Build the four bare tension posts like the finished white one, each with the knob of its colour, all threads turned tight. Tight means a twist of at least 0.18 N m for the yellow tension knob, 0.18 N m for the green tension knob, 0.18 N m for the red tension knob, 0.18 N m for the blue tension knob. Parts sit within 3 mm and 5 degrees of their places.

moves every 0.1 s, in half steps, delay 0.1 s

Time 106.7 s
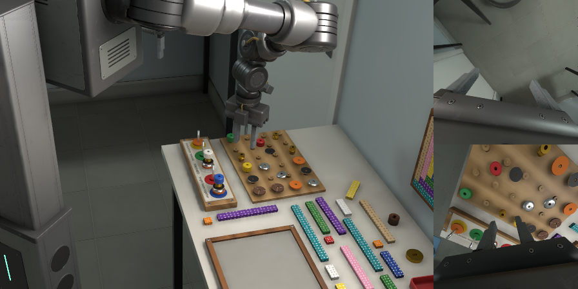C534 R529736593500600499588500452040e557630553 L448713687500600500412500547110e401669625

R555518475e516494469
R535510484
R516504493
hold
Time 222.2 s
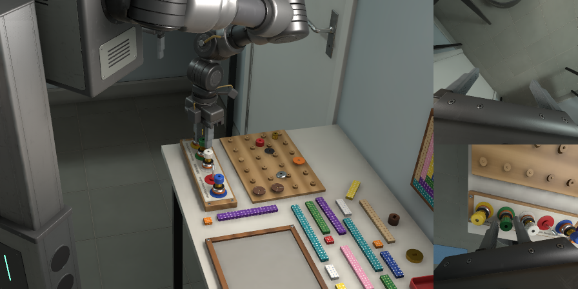C534 R498737596500600500573500432033e542632573 L448713687500600500412500547110e401669625

R500500500500380500500
R500498500500380500500e496488510
R500498500500380500500e500498500
R500498500500380502500e502502496
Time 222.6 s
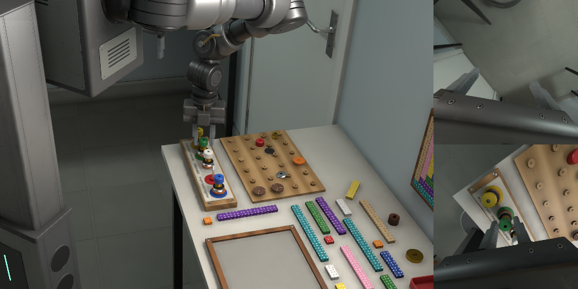C534 R498737596500600500600500508033e541628576 L448713687500600500412500547110e401669625

R500500500500380502500e500500500
R500500500500380500500e500500500
R500500500500378500500e498500502
R498500500500380500500e500500500
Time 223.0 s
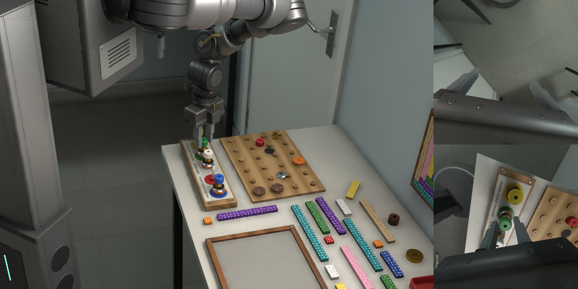C534 R498737596500600500561500579033e541628576 L448713687500600500412500547110e401669625

R500500500500384500500
R500498500500420500500
R500498500500462500500
hold
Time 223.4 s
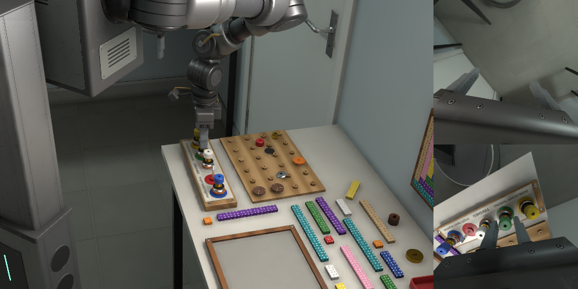C534 R498737596500600500490500600033e540626578 L448713687500600500412500547110e401668625

hold
R500500500500500500467
hold
hold
hold
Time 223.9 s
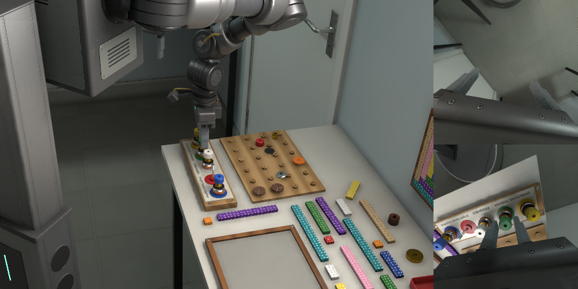C534 R498737596500600500486500599029e540626578 L448713687500600500412500547110e401668625

R500500500500504500500
R500500500500538500500
R500500500500582500500
R500500500500612500500
